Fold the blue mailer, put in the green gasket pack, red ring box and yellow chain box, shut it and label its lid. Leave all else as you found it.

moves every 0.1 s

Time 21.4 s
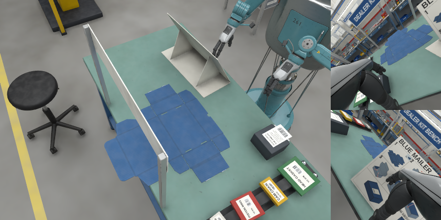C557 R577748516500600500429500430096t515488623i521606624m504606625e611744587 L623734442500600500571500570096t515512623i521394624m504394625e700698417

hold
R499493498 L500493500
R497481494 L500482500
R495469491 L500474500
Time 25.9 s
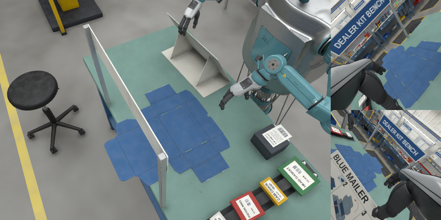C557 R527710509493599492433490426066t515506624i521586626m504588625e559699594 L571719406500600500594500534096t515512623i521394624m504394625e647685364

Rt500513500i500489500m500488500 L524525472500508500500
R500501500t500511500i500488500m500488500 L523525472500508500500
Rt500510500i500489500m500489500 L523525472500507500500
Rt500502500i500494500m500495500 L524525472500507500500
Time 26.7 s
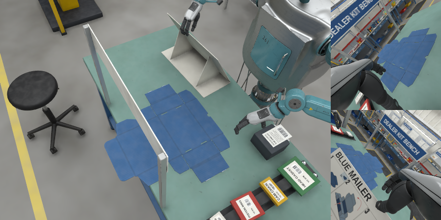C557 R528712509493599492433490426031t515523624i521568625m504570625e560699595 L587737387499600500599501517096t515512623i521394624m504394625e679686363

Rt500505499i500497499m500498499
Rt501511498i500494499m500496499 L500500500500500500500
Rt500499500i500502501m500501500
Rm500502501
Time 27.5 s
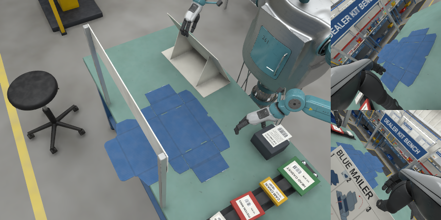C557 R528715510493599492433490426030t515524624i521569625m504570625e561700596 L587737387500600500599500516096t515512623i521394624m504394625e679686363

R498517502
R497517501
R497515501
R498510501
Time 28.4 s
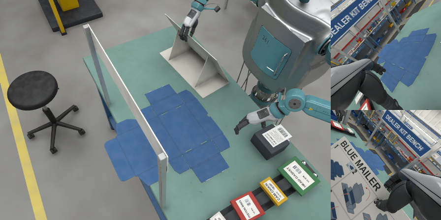C557 R527722511493599493433490426028t516524624i521567625m504567625e565702598 L587737387500600500599500516096t515512623i521394624m504394625e679686363

Ri500495500m500495500
Ri500495500m500495500
Ri500495500m500495500
Ri500494500m500495500
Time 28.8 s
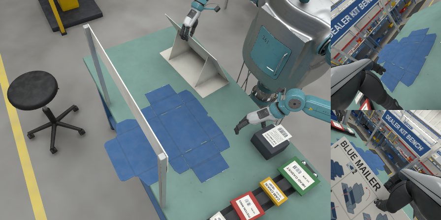C557 R527722511493599493433490426022t516524625i521560626m504561625e565702598 L587737387500600500599500516096t515512623i521394624m504394625e679686363

Ri500494500m500495500
Ri500494500m500495500
Ri500494500m500495500
Ri500495500m500494500
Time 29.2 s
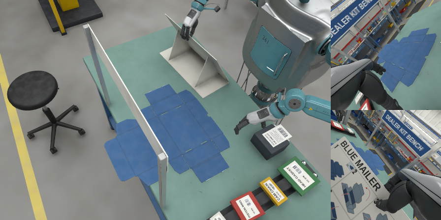C557 R527722511493599493433490426016t516524625i521554626m504556626e565702598 L587737387500600500599500516096t515512623i521394624m504394625e679686363

Rt500506499i500497498m500499499
Rt500509498i499496497m500500498
R500501500t500512498i499494498m500498499
Rt500511498
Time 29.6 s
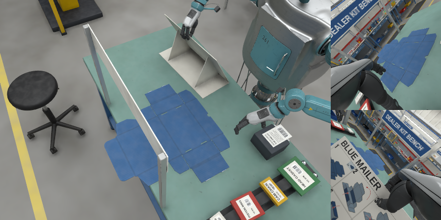C557 R527722511493600493433490426009t516528624i521551625m504553624e565702598 L587737387500600500599500516096t515512623i521394624m504394625e679686363

Rt500510498i500493498m500497500
Rt500511498i500490496m500498499
Rt500512497i499489495
Rt500513497
R500500500499499501500t501514496m500499499
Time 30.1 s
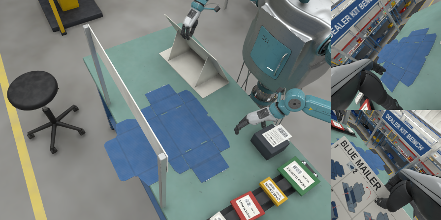C557 R527722511494600493433491426006t516528624i521550625m504549624e565702598 L587737387500600500599500516096t515512623i521394624m504394625e679686363

R501497500t501515496i499491496
R501494501t501516495i500490496m500499499
R499491501
R498491500t501518495i499489496m500498500
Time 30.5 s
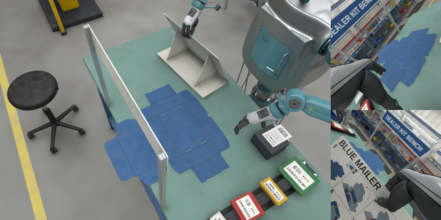C557 R527720512493600493433490426003t516530624i522549624m504548623e565701599 L587737387500600500599500516096t515512623i521394624m504394625e679686363

R499489500
R502487501500500500500t502518494i498488495m500497499
R506480504501500499500t503520494i500486494m500496498
R510475507502500498500t503520494i500486494m501494498
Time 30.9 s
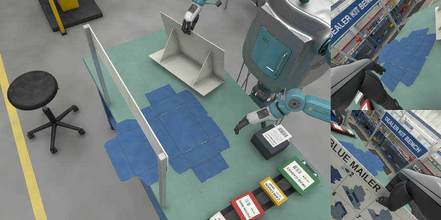C557 R528715512494600494433492426000t514533623i518547624m504548623e563697599 L587737387500600500599500516096t515512623i521394624m504394625e679686363

R511469507502500498500t504520493i501486494m501494497e493482500
R511464507t504522492i500485493m501492497e492482498
R510459507499500500500t503524491m500491496e493483498
R509457508498502501500t503526490
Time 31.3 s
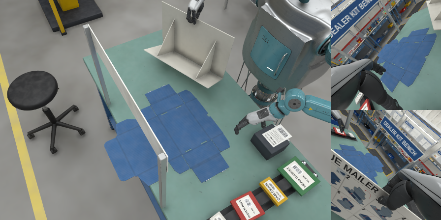C557 R533700515495600495433493426000t515533624i522545624m505547624e560690598 L587737387500600500599500516096t515512623i521394624m504394625e679686363

R506460512497508501500t503527489i497486492m500490494 L500500500
R502467515498514501500t504528488i497485492
R497480517499519499500t504529488m499488493
R492491517499522498500
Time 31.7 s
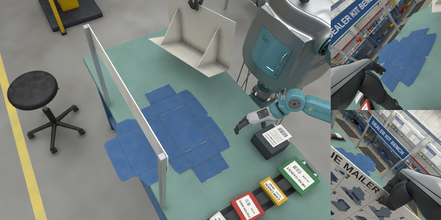C557 R534686521493600493421491439000t514533624i521545624m503547624e560681600 L587737387500600500599500516096t515512623i521394624m504394625e679686363

R487497515500523497500t505530487i497483491m502489493
R482499513500524497500t505531486i497482490
R478499510500523498500e487501488
R477499509500523498500e488496488
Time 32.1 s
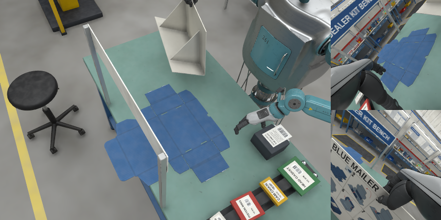C557 R527686527496600495405494470000t516534624i521546624m504545623e557681597 L587737387500600500599500516096t515512623i521394624m504394625e679686363

R476499509500523498500e488495487
R475500509501523498500e488494487
R475501509501523498500e490493490
R476501509500523498500m501489493e493488492
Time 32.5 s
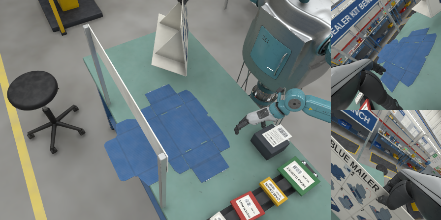C557 R516686531498600496400498504000t516534624i521546624m504545624e552678592 L587737387500600500599500516096t515512623i521394624m504394625e679686363

R476502509500523498500e495483494
R476502509500523498500e496479495
R476502509500522498500e497479494 Le499499500
R476502510500522498500e496479492 Le499499500
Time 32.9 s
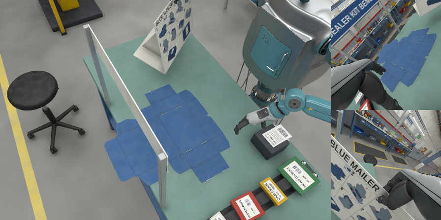C557 R506687535501600496407502537000t516534624i521546624m504545624e551670590 L587737387500600500599500516096t515512623i521394624m504394625e679685363

R476504510500523498500i497483491m501489492e496481490
R477505510500523498500e494482487
R479512509500521497500e493492488
R482520506498518496500e493500490
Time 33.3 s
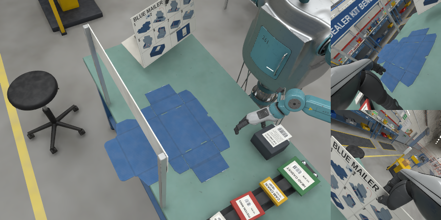C557 R496690539504600495424506565000t516534624i521546624m505545623e548664585 L587737387500600500599500516096t515512623i521394624m504394625e679686362

R490527502497511496500
R497529500496504496500
R501530498496501496500
R502527498496500497500
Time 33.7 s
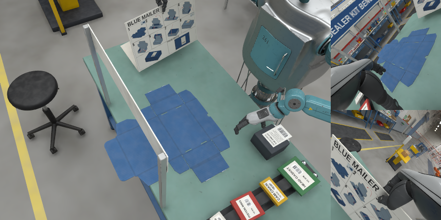C557 R494703539510599489432515572000t516534624i521546624m505545623e547668585 L587737387500600500599500516096t515512623i521394624m504394625e679686363

R501517498497500498500
hold
hold
hold
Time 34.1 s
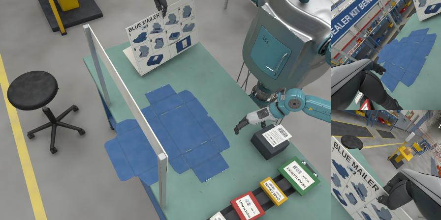C557 R494707539512598487433518572000t516534624i521546624m505545623e548669586 L587737387500600500599500516096t515512623i521394624m504394625e679686363

hold
R495507498500507500500m501488492
R490515496501513500500
R491518496501510500500
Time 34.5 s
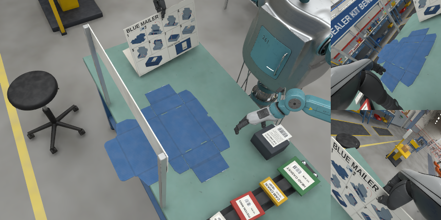C557 R492710538511598486439517578000t516534624i521546624m505544623e546670583 L587737387500600500599500516096t515512623i521394624m504394625e679686363

R495515499500505500500
R496512506
R494509513498500499500
R491508517i498484492
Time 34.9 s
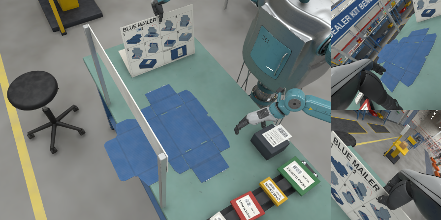C557 R490716540510598485443518580000t516534624i521546624m504545623e546672583 L587737387500600500599500516096t515512623i521394624m504394625e679686362

R490508517498500499500
R490509517498500498500
R490510517498500498500
R490510518498500499500
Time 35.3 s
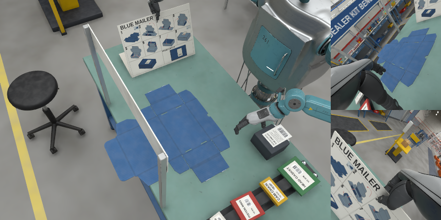C557 R485719547513597481443523579000t516534624i520547624m504545623e547673586 L587737387500600500599500516096t515512623i521394624m504394625e679686363

R491509517
R495505510499500500500t503530487m501487491
R498502503500500500500
hold
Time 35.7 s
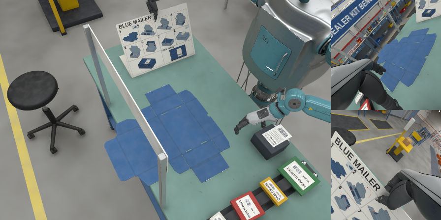C557 R483722552513597479444525579000t516534624i520547624m505545623e549674587 L587737387500600500599500516096t515512623i521394624m504394625e679686363

hold
Rt502524491i499488494m501489493
Rt500508498i500496499m500496498
Rt500499500i500501500m500501500
Rt500499500
Rt500499499i500501500m500502499
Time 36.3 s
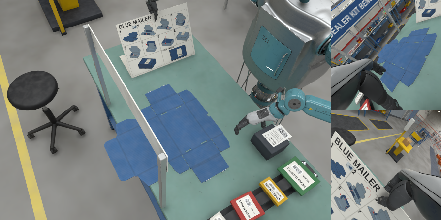C557 R483722552513597480444524579001t516531624i520548625m504546624e548674587 L587737387500600500599500516096t515512623i521394624m504394625e679686363

Rt500499499i500505501m500503499
Rt500496499i500509500m500508500
Rt500491500i500521499m500515501
Ri500523497m500516502
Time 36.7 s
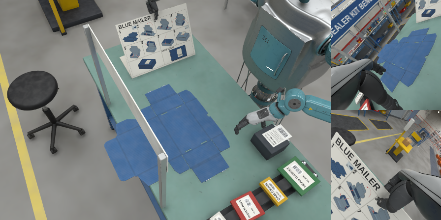C557 R483722552513597480443524579013t516527623i520555625m504554623e548674587 L587737387500600500599500516096t515512623i521394624m504394625e679686363

Rt500496501i501515500m500513502
Rt500502500i501504501
Rt500504501i501498502
Ri500497501
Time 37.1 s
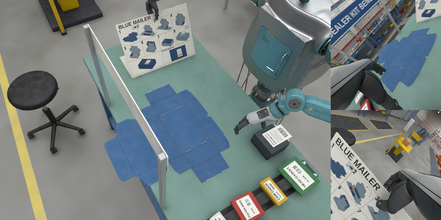C557 R483722552513597480443524579029t516524624i521569625m504567625e548674587 L587737387500600500599500516096t515512623i521394624m504394625e679686362

hold
hold
hold
R499490509
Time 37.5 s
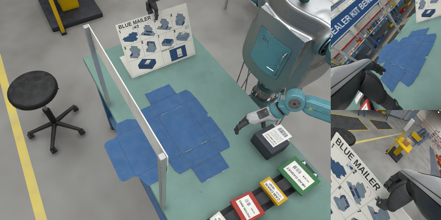C557 R483722552513597480443524579026t516526625i521567625m504567625e548674587 L587737387500600500599500516096t515512623i521394624m504394625e679686362

R499480516500499500500
R505476511500494502500
R513477496500488504500
R522481474500481507500e511495513
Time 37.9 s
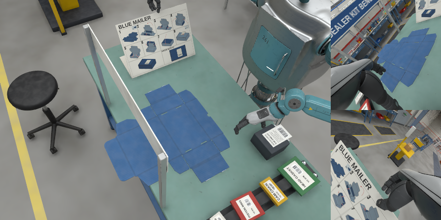C557 R486712554511598481433521571026t516526625i521567625m504567625e552673591 L587737387500600500599500516096t515512623i521394624m504394625e679686362

R529486456501475509500
R534490448501472510500
R535492447500471510500
R534496447499470510500
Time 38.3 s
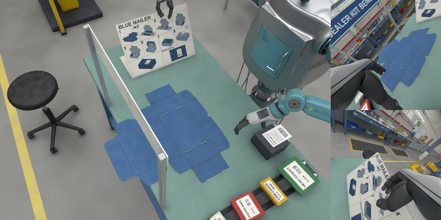C557 R500707532502599486408508538026t516526625i521567625m504567625e554672594 L587737387500600500599500517096t515512623i521394624m504394625e679685363

R534502447500470510500 L498501503500500501500
R534512447500471510500e493500493 L491510515499500505500
R533522448500472509500e492502491 L483521529498499509500
R531531452499474509500e490507487 L479526537498499511500
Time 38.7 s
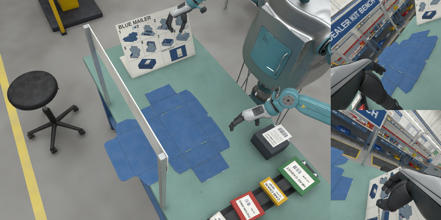C557 R513714510493599486400493497026t516526625i521567625m504567625e552672591 L582742395491600498598509517096t515512623i521394624m504394625e675690363

R529538455499475508500 L479525539498499512500
R528541457500476508500 L479525539498499512500
R528543458500477508500 L480526537498499512500
R527544458499477508500 L482530531498499511500e478537516
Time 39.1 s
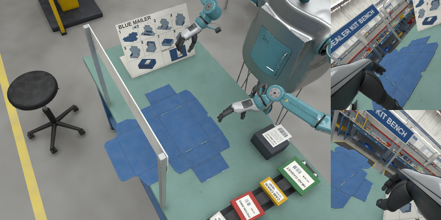C557 R525731492486598483409481463026t516526625i521567625m504567625e545679583 L573754411475597496595526518096t515512623i521394624m504394625e664705367

R527544458499477508500e485523471 L486533524498499509500
R527543458500477508500e486524468 L491536515498499505500
R527543459500477508500e490527467 L496538508499500503500
R524545464500479508500e494529469 L499538503
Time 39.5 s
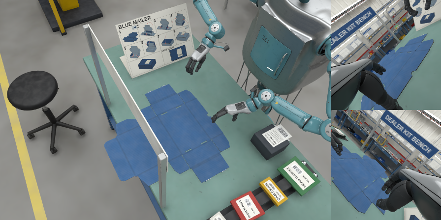C557 R536749474482596478429471436026t516526625i521567625m504567625e540689570 L569769417468595493593533519096t515512623i521394624m504394625e659717373

R519546470500483507500e497529473 L500535500
R512546480500488504500e501528480 L500522500
R506545489499494502500e505526487 L500508500
R502545497499498501500e507525492
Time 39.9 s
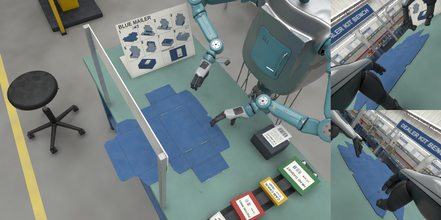C557 R541768466480595475441467426026t516526625i521567625m504567625e540701560 L569777417468594493593533518096t515512623i521394624m504394625e660721376

R501540500e507522494
R500525500
R499509500500500500500
R500501500
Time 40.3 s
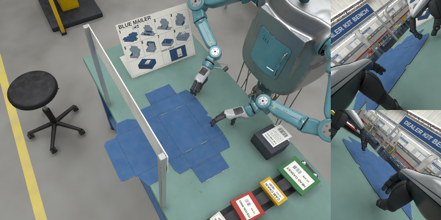C557 R541777466480594474441467426026t516526625i521567625m504567625e542707558 L569777417468594494593533518096t515512623i521394624m504394625e660721376

hold
hold
Lt513492502i501493497m500497500
Lt545464498i502480490m500484497
Lt560434482i504471482m500471491
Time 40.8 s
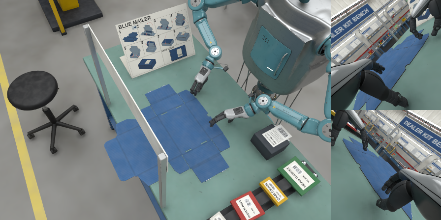C557 R541777466480594474441467426026t516526625i521567625m504567625e542707558 L569777417468594494593533518096t545494625i522383619m504384624e660721375

Lt543413461i505469476m500462482
Lt503417453m500470481
Lt482445467
Lt479472483i501497496
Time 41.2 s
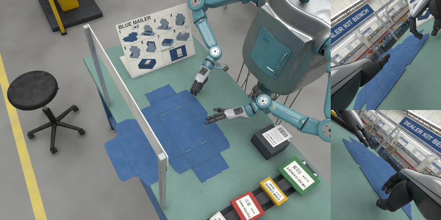C557 R541777466480594474441467426026t516526625i521567625m504567625e542707558 L569777417468594494593533518033t565402577i526360601m504349605e660721376

Lt490493498i501500500m500508507
Lt493505509i502509508m500548523
Lt489514516i502517514m501597504
Lt481519516i502520514m501599457
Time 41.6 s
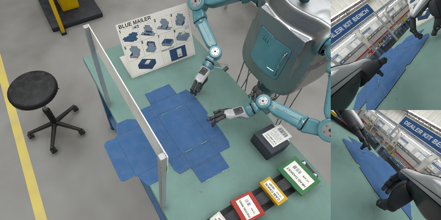C557 R541777466480594474441467426026t516526625i521567625m504567625e542707558 L569777417468594494593533518000t551407588i528374614m505424623e660721376

Lt478517510i501516510m501561439
Lt486510504i501509504m501516455
Lt493505501
Lt499503501i500502500m500499495
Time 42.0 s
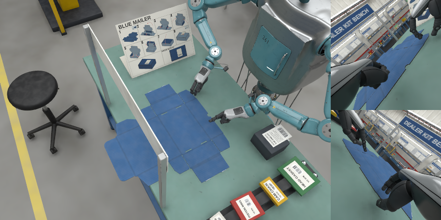C557 R541777466480594474441467426026t516526625i521567625m504567625e542707558 L569777417468594494593533518000t533420594i529390623m506460566e660721376

Ri500501500 Lt500502500i500501500m500500498
Rt514507499i501510501m500505502 Li500498499
Rt539525491i502533498m499528505 Lt499501500i500497498
Rt549544476i504557486m500560496
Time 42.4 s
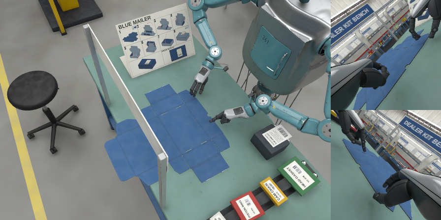C557 R541777466480594474441467426032t542539622i522588626m504584630e542707558 L569777417468594494593533518000t533422594i528393624m506460564e660721376

Rt536557461i504558476m500573479
Rt503558455i503540477m501551478
Rt490538469i502519485m501524484
Rt493515487i500505496m500510491
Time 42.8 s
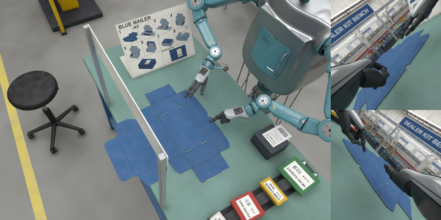C557 R541777466480594474441467426029t563598577i526638602m504646609e542707558 L569777417468594494593533518000t533422595i528394624m506460564e660721376

Rt497501501i501496504m500497502
Rt497492510i502490509m500450520
Rt487486516i502479515m501402500
Rt478481515i502477515m501404458
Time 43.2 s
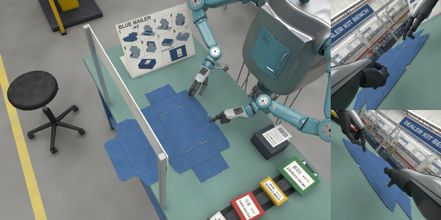C557 R541777466480594474441467426000t552591588i528624614m506573621e542707558 L569777417468594494593533518000t533422595i528394624m506460564e660721376

Rt478485510m500442442
Rt485491503i500490505
Rt494497499m500498486
Rt498497501m500500493
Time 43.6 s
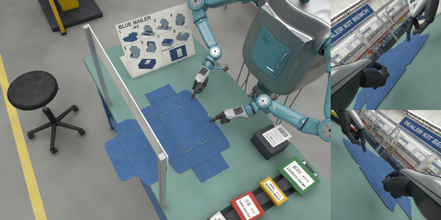C557 R541777466480594474441467426000t534580593i529610621m505539568e542707558 L569777417468594494593533518000t533422595i528394624m506460564e660721376

R500501500t500498501m500501495 L500501500
R500507500 L500506500
R500513500t499499500 L500513500
R500515500 L500516500
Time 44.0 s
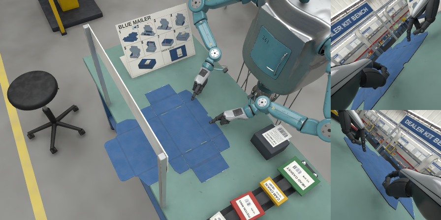C557 R541780466480595474441467426000t533578594i529610621m505540564e542709558 L569780417468594494593533518000t533422595i528394624m506460564e660722376

R499515500 L499515500
R499516501 L500515500
R500515500 L500515500
R501509500 L500509500
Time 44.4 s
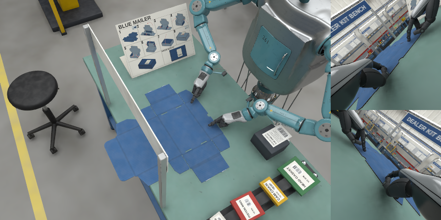C557 R541787466480594474441467426000t532578594i528610621m505540564e544713557 L569786417467594494593533518000t533422595i528393624m506460564e660725379

Li501497498
Li501497498
Li501497497
L500502500i501496497
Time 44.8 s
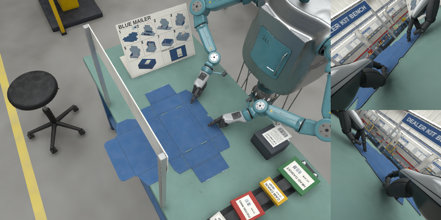C557 R541787466479594474441467426000t532578594i528611621m505540564e544713557 L569786417467594494592533518000t533422595i529391623m506460564e661725379

R499503500i501499501 L500504500i501497497
R499505500i501498501 L500504500i501497497
R500504500 L500503500i500500498
Ri500498501 Li500500498
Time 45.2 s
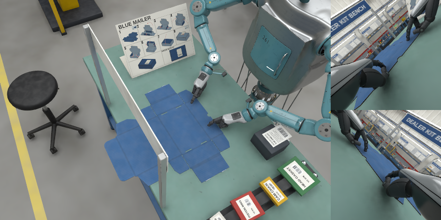C557 R541787466479594473441466427000t532578594i529612621m505540564e545714557 L569788417467594493592533518000t533422595i529388619m506460564e661726379

Ri500497501 Li500499499
Li501497499
R500503501 Li500502502
R505503504i500496501e499498499 L504500504i500504502
R510503510 L509501509i499505503
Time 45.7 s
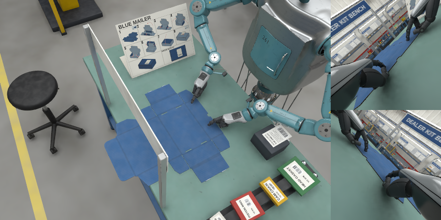C557 R542787467479594473441466427000t532578594i529613620m505540564e545713558 L570788418467594494593533518000t533422595i529388619m506460564e661726379

R516503515i500494502 L515501514
R521503519i500494502 L519501518i500504503e507504503
R523503521 L521502520500501499500e507504503
R523503521501501499500i500493503 L522502520e509505504
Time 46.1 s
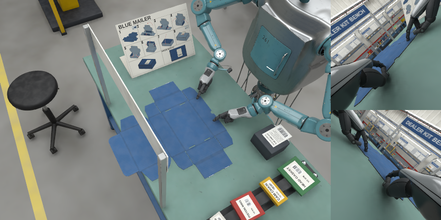C557 R550787475479594473441466427000t532578594i529613620m505540564e547714563 L578788425467594494593533518000t533422595i529387620m506460564e664728381

R523503522 L523502520i500505502e510507505
R524503522i500492503 L523502521i500506502e509507506
R524503522i499491503 L522502520500501499500
R522502521i499490504 L521503519i500507502
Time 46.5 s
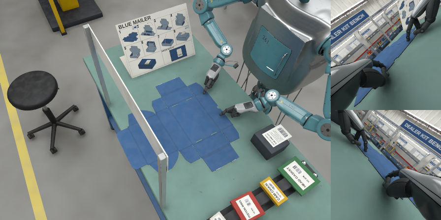C557 R558787482479594473440466427000t532578594i529612620m505540564e550716569 L586787433467594494593534517000t533422595i529389621m506460564e668730383

R515503514i499490504e503501505 L514503512i500506502
Re500500499
Li500507503
R501503502502500499500
hold
